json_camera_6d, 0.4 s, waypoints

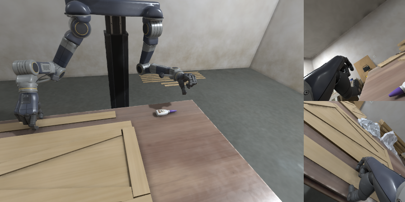R -480 98 666, -7 83 56, 28 55 -79, 33, tips 15 14 110, 15 79 111, 6 44 75, -10 40 66, -22 39 59. L 182 -48 781, 15 87 -46, -19 48 85, 17, tips 17 -25 107, 17 -70 107, 6 -43 74, -10 -40 66, -21 -39 60. Camera 490, 7 -83 -56
{"right": {"position": [-0.480, 0.098, 0.666], "rotation": [0.957, -0.103, 0.270, 0.281, 0.551, -0.785], "gripper": 0.033, "thumb": [0.015, 0.014, 0.110], "index": [0.015, 0.079, 0.111], "middle": [0.006, 0.044, 0.075], "ring": [-0.010, 0.040, 0.066], "little": [-0.022, 0.039, 0.059]}, "left": {"position": [0.182, -0.048, 0.781], "rotation": [-0.970, 0.038, -0.242, -0.194, 0.483, 0.854], "gripper": 0.017, "thumb": [0.017, -0.025, 0.107], "index": [0.017, -0.070, 0.107], "middle": [0.006, -0.043, 0.074], "ring": [-0.010, -0.040, 0.066], "little": [-0.021, -0.039, 0.060]}}

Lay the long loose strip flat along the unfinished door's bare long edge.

{"right": {"position": [-0.480, 0.102, 0.668], "rotation": [0.957, -0.103, 0.271, 0.281, 0.551, -0.786], "gripper": 0.025, "thumb": [0.016, 0.019, 0.106], "index": [0.016, 0.074, 0.107], "middle": [0.006, 0.044, 0.075], "ring": [-0.010, 0.040, 0.066], "little": [-0.021, 0.039, 0.059]}, "left": {"position": [0.182, -0.047, 0.781], "rotation": [-0.969, 0.038, -0.242, -0.194, 0.483, 0.854], "gripper": 0.017, "thumb": [0.017, -0.024, 0.107], "index": [0.017, -0.070, 0.107], "middle": [0.006, -0.043, 0.074], "ring": [-0.010, -0.040, 0.066], "little": [-0.021, -0.039, 0.060]}}
